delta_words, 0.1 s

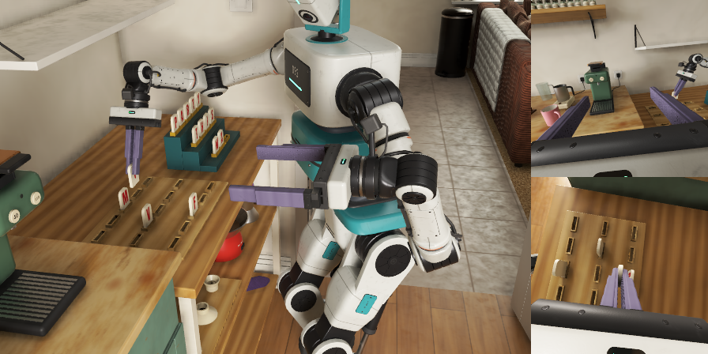R -374 631 1315, -10 91 -41, -98 -1 21, 7. L -35 394 803, -95 7 29, 29 -5 96, 128. Base. Camera 760, -1 45 89, 100 3 0

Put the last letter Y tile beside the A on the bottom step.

R right 23 up 10 away 48 tipright 1 close 7 L right 0 tipaway 0 B500500500
